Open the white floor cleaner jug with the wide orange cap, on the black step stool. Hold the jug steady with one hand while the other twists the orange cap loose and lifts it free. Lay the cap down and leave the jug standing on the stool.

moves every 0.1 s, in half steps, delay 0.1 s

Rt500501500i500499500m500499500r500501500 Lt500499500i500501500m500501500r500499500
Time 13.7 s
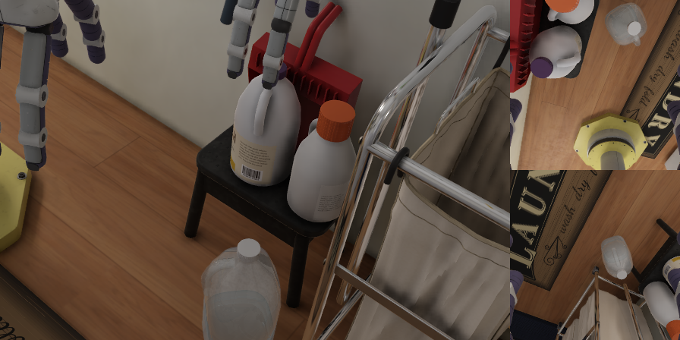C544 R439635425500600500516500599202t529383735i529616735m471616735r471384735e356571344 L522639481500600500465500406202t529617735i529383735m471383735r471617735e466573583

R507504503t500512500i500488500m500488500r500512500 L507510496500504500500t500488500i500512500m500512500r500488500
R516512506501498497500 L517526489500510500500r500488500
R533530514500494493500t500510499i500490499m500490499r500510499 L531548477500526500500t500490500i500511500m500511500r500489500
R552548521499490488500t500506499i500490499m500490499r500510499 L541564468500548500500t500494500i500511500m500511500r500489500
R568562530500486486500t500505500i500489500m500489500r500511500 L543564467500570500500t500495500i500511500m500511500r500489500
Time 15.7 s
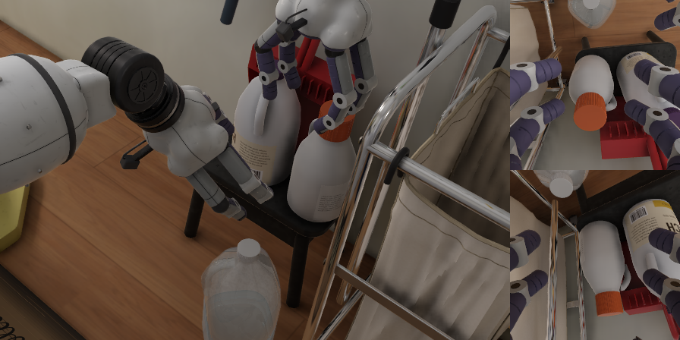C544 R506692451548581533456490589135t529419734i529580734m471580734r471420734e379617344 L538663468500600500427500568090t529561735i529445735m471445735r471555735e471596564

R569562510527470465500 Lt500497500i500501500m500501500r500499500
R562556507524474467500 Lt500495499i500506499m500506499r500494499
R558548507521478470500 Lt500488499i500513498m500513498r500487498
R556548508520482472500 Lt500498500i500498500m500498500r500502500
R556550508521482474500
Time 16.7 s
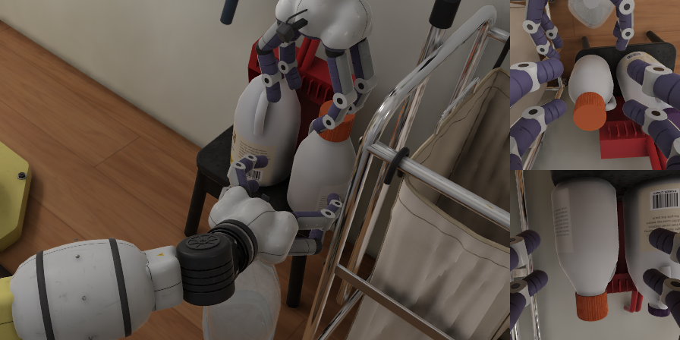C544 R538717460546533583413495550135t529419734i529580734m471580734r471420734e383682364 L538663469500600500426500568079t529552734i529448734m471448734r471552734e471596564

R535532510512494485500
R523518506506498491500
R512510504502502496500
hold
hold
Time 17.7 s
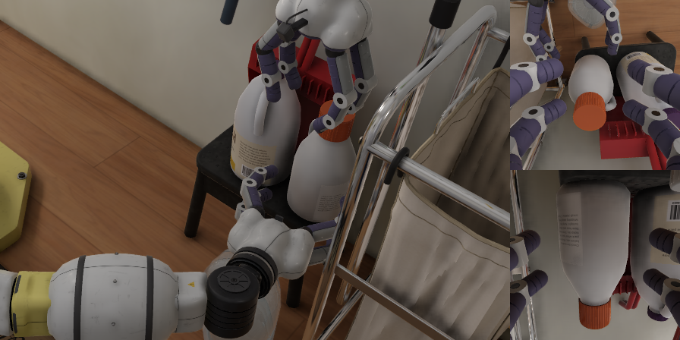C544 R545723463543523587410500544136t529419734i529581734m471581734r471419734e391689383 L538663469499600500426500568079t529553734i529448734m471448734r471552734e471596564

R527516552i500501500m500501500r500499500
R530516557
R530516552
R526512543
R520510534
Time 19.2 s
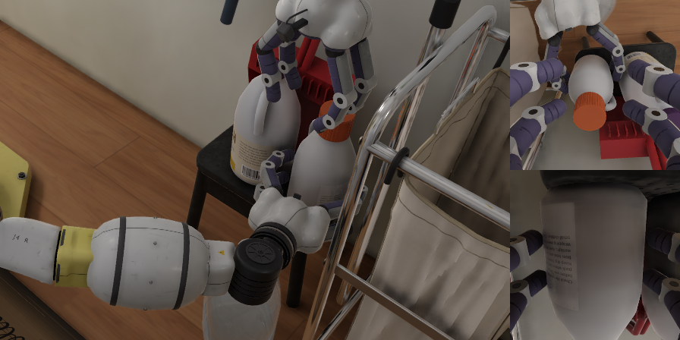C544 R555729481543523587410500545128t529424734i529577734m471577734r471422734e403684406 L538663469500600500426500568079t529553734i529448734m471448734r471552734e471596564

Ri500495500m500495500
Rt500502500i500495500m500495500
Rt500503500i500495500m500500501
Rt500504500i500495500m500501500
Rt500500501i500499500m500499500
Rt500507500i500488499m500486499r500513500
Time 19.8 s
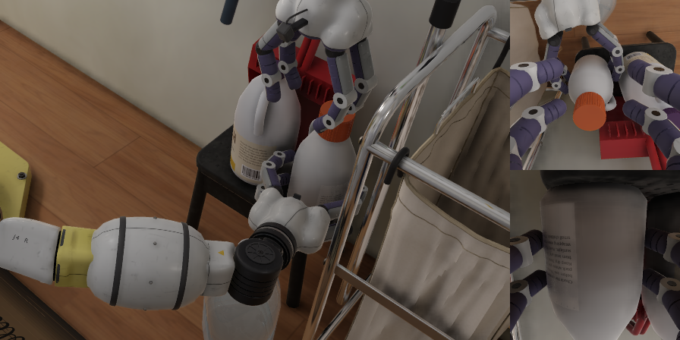C544 R555729481543523587410500545119t529426734i529571734m471575735r471422734e403684406 L538663469500600500426500568079t529553734i529448734m471448734r471552734e471596564

Rt500516499i500476498m500475498r500525499
Rt500523498i500467496m500467497r500535498
hold
hold
R501488497
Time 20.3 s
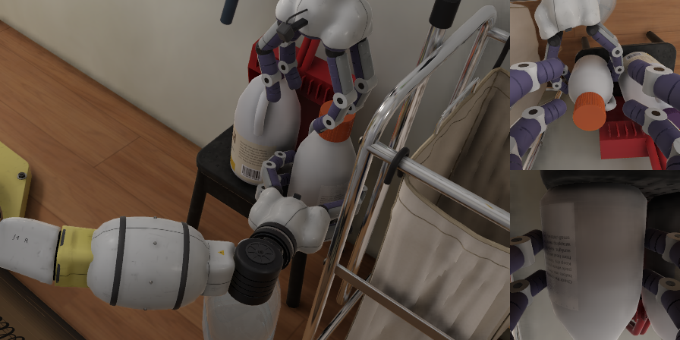C544 R555729481543523587410500545115t529428735i529569734m471572734r471424734e403684406 L538663469500600500426500568079t529553734i529448734m471448734r471552734e471596564

R497476492
R489466476
R477458458 L498498501499498498500
R459462441
R444472434 L500502500
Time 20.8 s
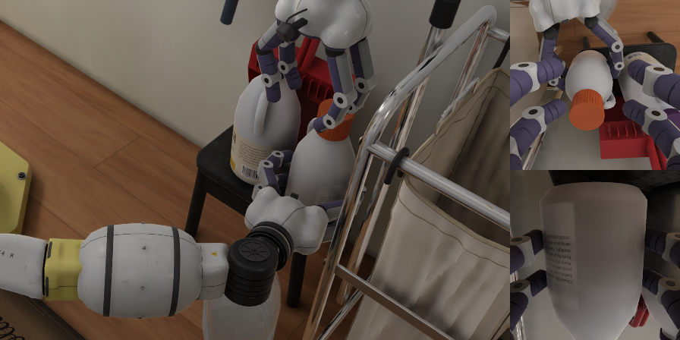C544 R553725477544524587411500545115t530428735i529569734m471572734r471424735e399686397 L538663469500600500426500567079t529553734i529448734m471448734r471552734e471595564

R437484446
R439486462
R450488478
R467490486
R481492493
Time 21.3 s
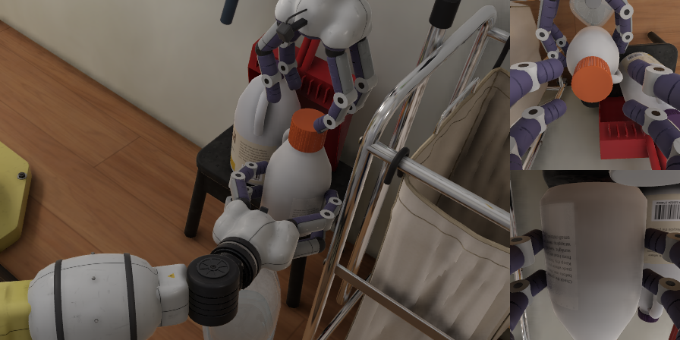C544 R539722465545525586411500546115t530428735i529569734m471572734r471424735e385692375 L538663469500600499426501567079t529553734i529448734m471448734r471552734e471595565

hold
hold
hold
hold
hold
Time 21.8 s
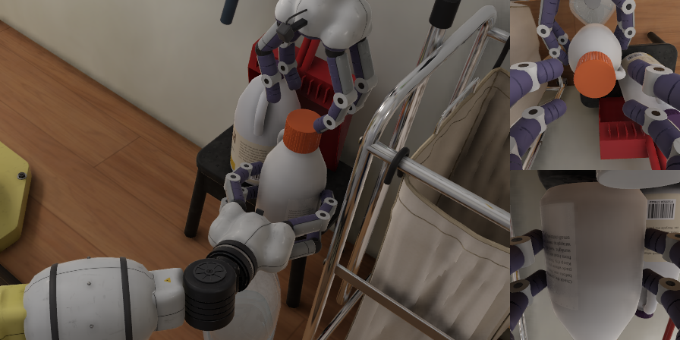C544 R536722464543523587410500545115t530428735i529569734m471572734r471424735e383693374 L538663468500600500426500567079t529553734i529448734m471448734r471552734e471595565

R502492499
hold
R502492499
hold
R500494500503500498500
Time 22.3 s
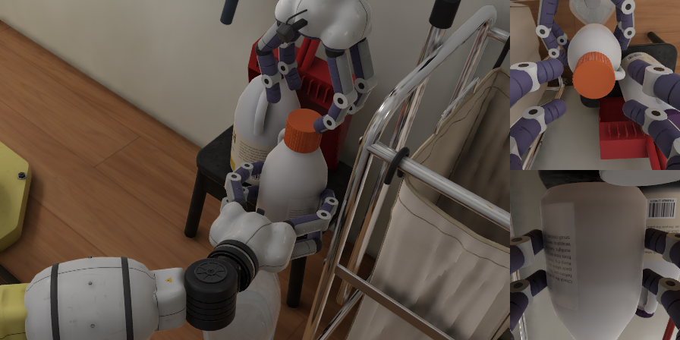C544 R536721464543523587410500545115t530428735i529569734m471572734r471424735e384693374 L538663468500600500426500567079t529553734i529448734m471448734r471552734e471595564

hold
L501508502t500495500i500505500m500505500r500495500
L506524501
L508544502t500495500i500505500m500505500
R499496498 L506562501t500495500i500505500m500505500r500495500
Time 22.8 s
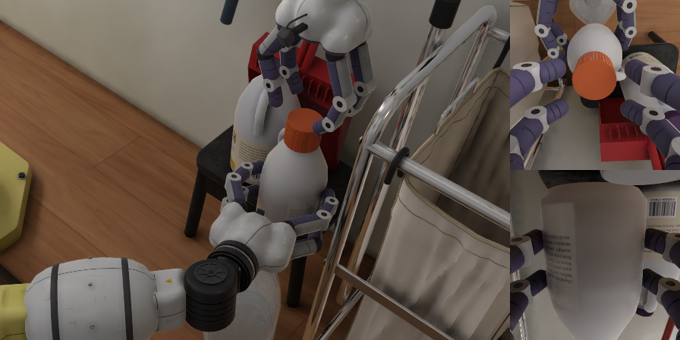C544 R537721464543522587410500544115t530428735i529569734m471572734r471424735e383693375 L539665469500600500426500567072t529549734i529451734m471451734r471549734e471596565

L503562501t500495500i500505500m500505500r500495500
L501552502t500495500i500505500m500505500r500495500
L500532500500500500500t500495500i500505500m500505500r500495500
L498516501t500495500i500505500m500505500r500496500
Lt500495500i500504500m500504500r500496500
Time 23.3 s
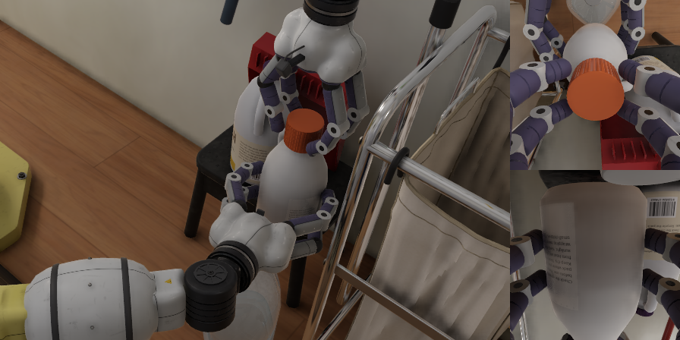C544 R536721464543522587410500545115t530428735i529569734m471572734r471424735e383693374 L539679469500600500426500567057t529541734i529458734m471458734r471542734e473603566

Lt500495500i500504500m500504500r500496500
L500498500t500495500i500504500m500504500r500496500
Lt500499500i500504500m500504500r500496500
Lt500501500i500504500m500504500r500496500
Li500499500m500504500r500496500
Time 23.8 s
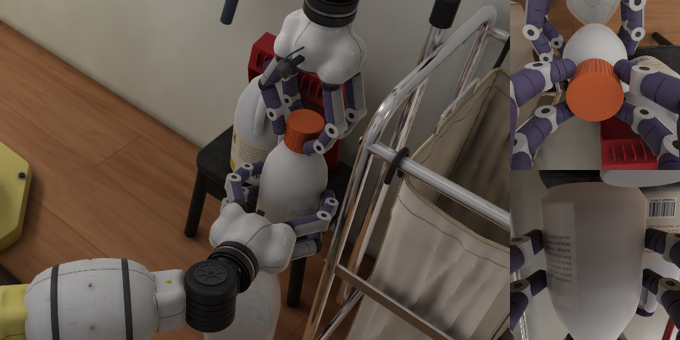C544 R536721464543522587410500545115t530428735i529569734m471572734r471424735e383693374 L539680469500600500426500567045t529535735i529464734m471465734r471535734e474604566

Li500499500m500504500r500496500
Lm500504500r500501500
Lt500495499i500506499m500505499r500495499
Lt500488496i500518495m500516495r500483495
Lt500481493i500527490m500526490r500472490
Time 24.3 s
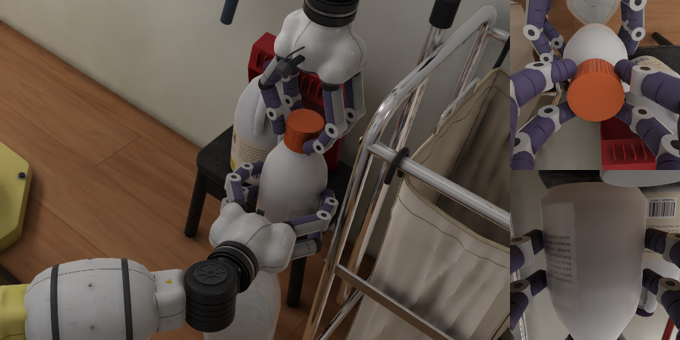C544 R536721464543522587410500544115t530428735i529569734m471572734r471424735e383693374 L539679469500600500426500567044t529535735i529466734m471469734r471533734e474604566

Lt500480493i500528490m500528489r500471489
hold
Lr500473490
hold
hold
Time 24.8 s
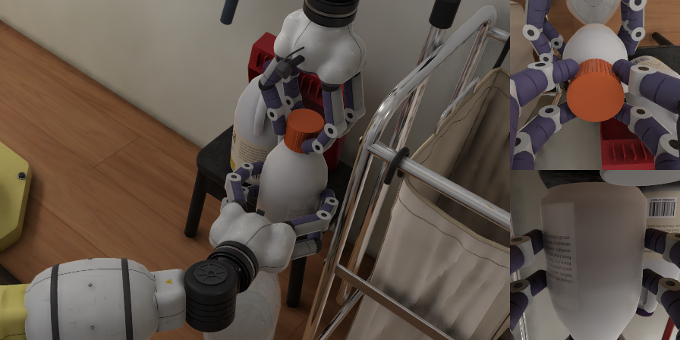C544 R536721464543522587410500544115t530428735i529569734m471572734r471424735e383693374 L539680469500600500426500567040t530533734i529468734m471470734r471531734e474604566

hold
hold
L500496500
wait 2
L500496500500490500500
L500496500500478500500
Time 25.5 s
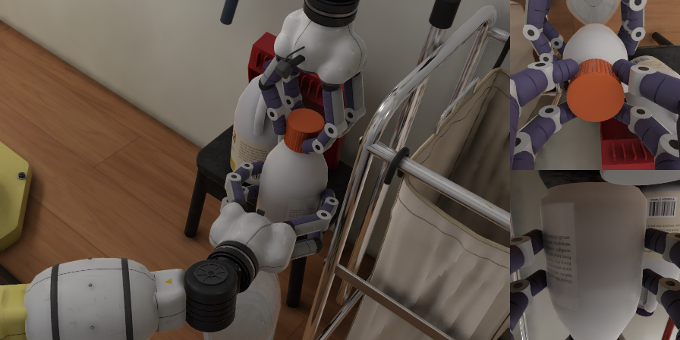C544 R536721464543522587410500544115t530428735i529569734m471572734r471424735e383693374 L539680469500600500426500567040t530533734i529468734m471470734r471531734e474604566

L500496500500468500500
L500496500500460500500
L500496500500448500500
L500496500500436500500e496486501
L500494500499424498500
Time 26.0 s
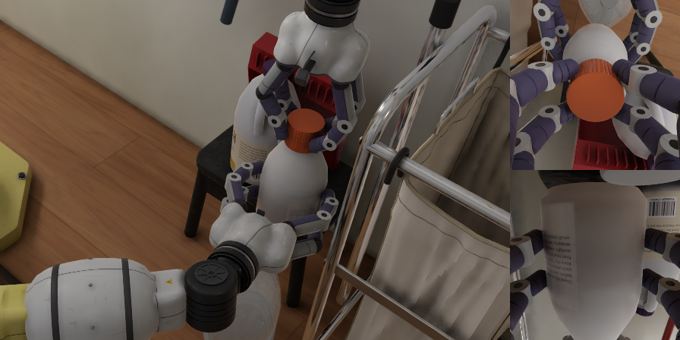C544 R536721464543522587410500544115t530428735i529569734m471572734r471424735e384693374 L540680469499600500406499535039t530533734i529468734m471470734r471531734e473603566

L497494499499414498500
L498496501500408500500e496484501
L500496500500404500500
L500494500500400500500
L500492500499402498500
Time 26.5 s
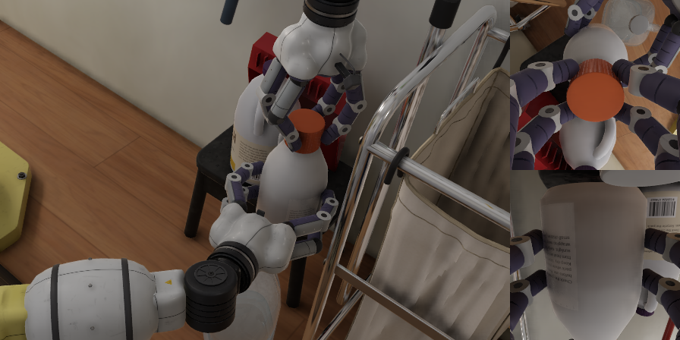C544 R537721464543522587410500545115t530428735i529569734m471572734r471424735e383693375 L539679469500600500410500456039t530533734i529468734m471470734r471531734e472599565

L500494500499402498500e497482499
L501496502500404500500
L500494500500402500500
L501492502499402498500
L500490500499404498500
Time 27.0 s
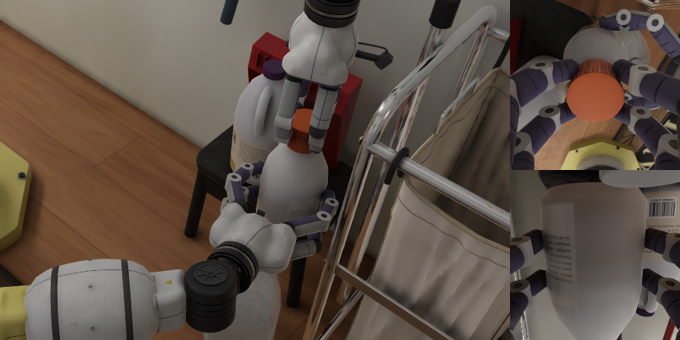C544 R537721464543522587411499545115t530428735i529569734m471572734r471424735e383694374 L539679469499600500480500402039t530533734i529468734m471470734r471531734e471597565

L501494502500404500500e494484494
L502496499500402500500
L500492500502402499500
L501494502502404499500
L501498502502404499500
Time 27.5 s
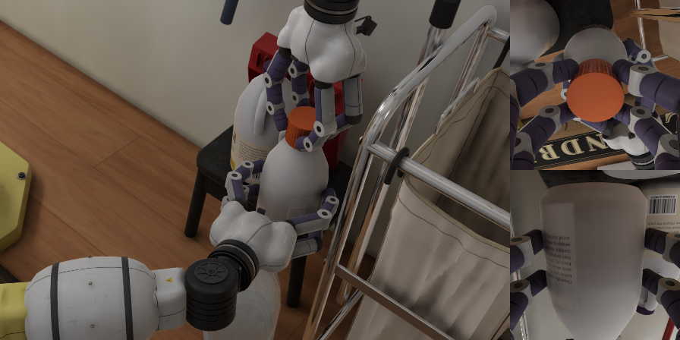C544 R537721464543523587410499545115t530428735i529569734m471572734r471424735e384693375 L539678469499600500564500423039t530533734i529468734m471470734r471531734e470593564

Re499506498 L501492502499402498500e493480500
L500490500499402498500e491474497
L501492502502402499500e490482492
L500494500502404499500e493488493
L500492500502400499500
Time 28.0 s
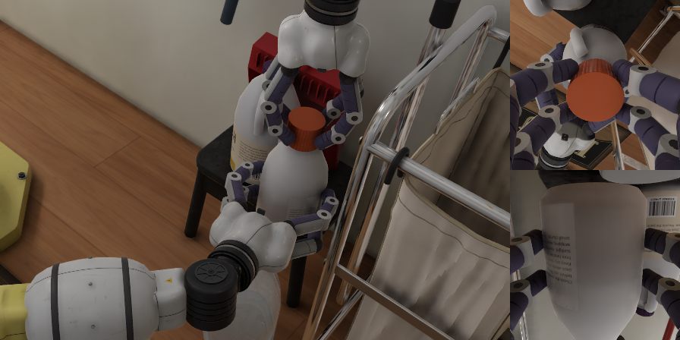C544 R537721464543523587410500545115t530428735i529569734m471572735r471424735e384693374 L539679469499600500600501501040t530533734i529468734m471470734r471531734e468590563

L498490501500396500500
L499490503500398500500
L499492503500398500500e487476492
L501492502502398499500
L500492500502400499500
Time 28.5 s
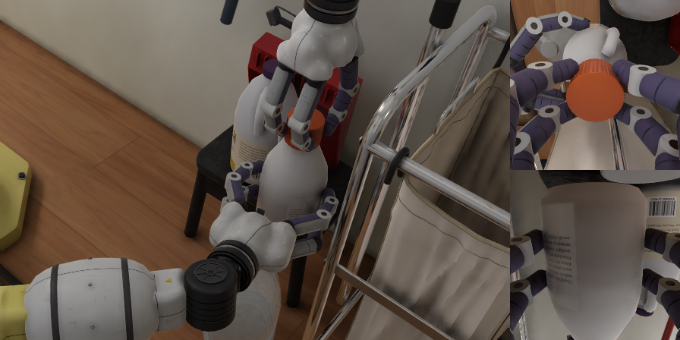C544 R536721464543522587410500544115t530428735i529569734m471572735r471424735e384694374 L539678469500600499565501576039t530533734i529468734m471470734r471531734e467586562

L497498499500408500500e506506501
L498500501500418500500
L499502503500438500500e506508506
L499500498500454500500
L500500500500476500500
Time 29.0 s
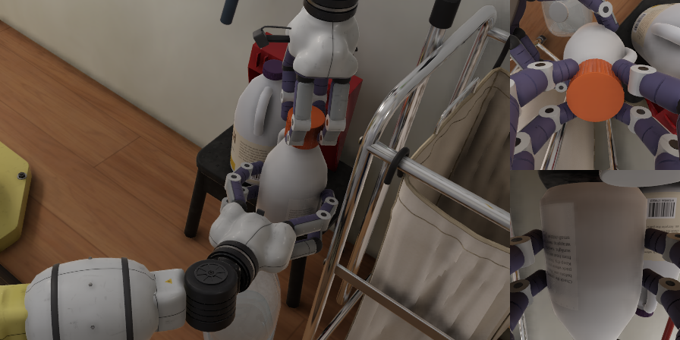C544 R536721464543523587410500544115t530428735i529569734m471572735r471424735e384693374 L539677469500600500488500599039t530533734i529468734m471470734r471531734e466585561

hold
hold
hold
Ri501468497m501468497r501533497
hold
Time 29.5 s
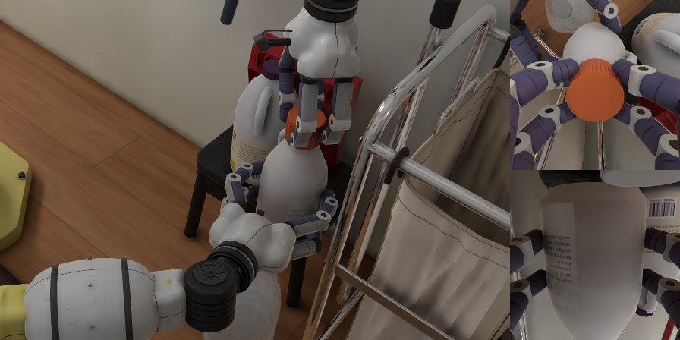C544 R536721464543523587410500545115t530428735i529569734m471572735r471424735e383693374 L540677469500600500482500598039t530533734i529468734m471470734r471531734e466585561

L498488501
L498472501
L497440499500504500500t499482494i501528490m501527490r501473490
L494408499500508500500
L467416498500528500500
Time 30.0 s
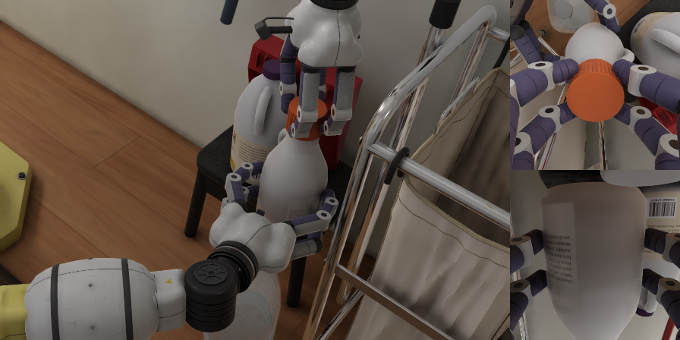C544 R536721464543522587410500544115t530428735i529569735m471572735r471424735e383693374 L539672469500600500483500599039t530533734i529468734m471470734r471531734e465583561

L431460493501556502500
R507496503 L407522490501564502500
R517498508 L402558490501554502500e505480547
R533494514 L409578493501534502500e506492534
R548488521 L413596493499516503500e509504525
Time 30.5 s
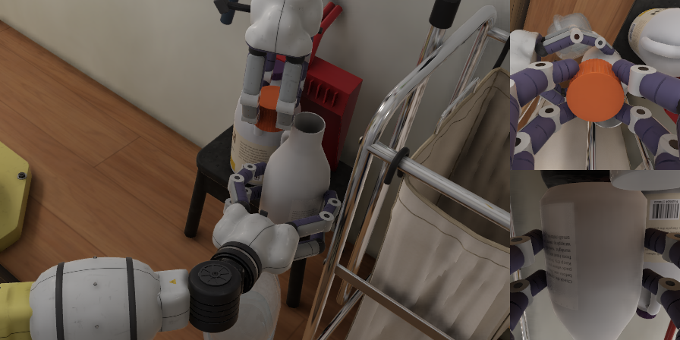C544 R539722464543522587410500544115t530428735i529569735m471572735r471424735e385693376 L521668467501600500527499596039t530533734i529468734m471470734r471531734e464574569

R557498535 L422610494
R556504552500502500500 L425610495
R548506562 L422608494498502504500
R535514553 L422608494
R523520535 L423608493
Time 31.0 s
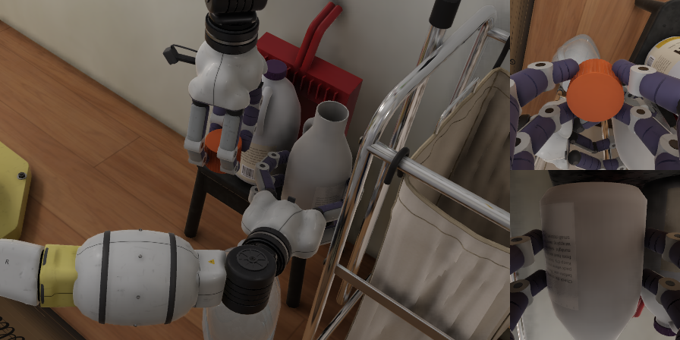C544 R551723476542522588410500543115t530428735i529569735m471572735r471424735e399686395 L501695465501600501531499595039t530533734i529468734m471470734r471531734e465576572

R511522517 L426602494
R503516505 L442580495
R501514502 L460554498498502501500
R501506502 L477528498
hold
